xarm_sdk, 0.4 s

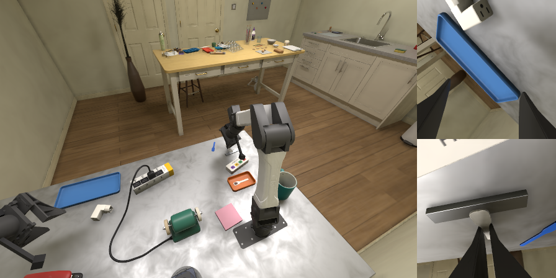R 463 -382 14, 48 5 -87, -10 100 0, 8. L 306 334 105, 65 -30 -69, -19 82 -54, 75. Camera -83 -33 652, 68 -29 -67, -39 -92 0
right.set_servo_cartesian([463.2, -381.9, 13.7, 180.0, 29.1, -174.5])
right.set_gripper_position(89)
left.set_servo_cartesian([306.2, 333.7, 105.0, -142.2, 28.4, -146.4])
left.set_gripper_position(850)

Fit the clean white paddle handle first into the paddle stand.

right.set_servo_cartesian([460.6, -385.0, 22.9, 179.1, 27.1, -181.3])
right.set_gripper_position(0)
